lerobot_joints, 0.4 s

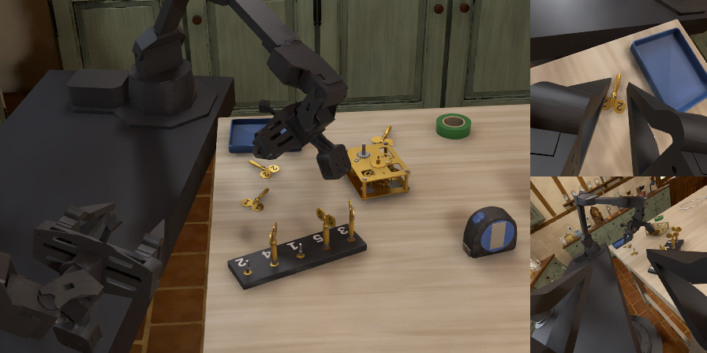R joints 20 -29 155 102 62 63, 238 -220 191, 17 98 -12, 97 -19 -17, 66. L joints 41 36 77 9 108 12, 315 204 38, -59 32 -74, 48 88 0, 20. Camera 570 -1037 804, -17 82 -54, 98 17 -4
{"right_j1.pos": 19.6, "right_j2.pos": -28.6, "right_j3.pos": 154.6, "right_j4.pos": 102.3, "right_j5.pos": 62.1, "right_j6.pos": 62.7, "right_grip.pos": 100, "left_j1.pos": 41.5, "left_j2.pos": 35.9, "left_j3.pos": 77.3, "left_j4.pos": 9.1, "left_j5.pos": 107.9, "left_j6.pos": 12.5, "left_grip.pos": 30}

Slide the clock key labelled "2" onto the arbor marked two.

{"right_j1.pos": 19.6, "right_j2.pos": -28.6, "right_j3.pos": 154.6, "right_j4.pos": 102.3, "right_j5.pos": 62.1, "right_j6.pos": 62.7, "right_grip.pos": 100, "left_j1.pos": 42.0, "left_j2.pos": 37.0, "left_j3.pos": 79.7, "left_j4.pos": 8.7, "left_j5.pos": 104.3, "left_j6.pos": 11.9, "left_grip.pos": 31}
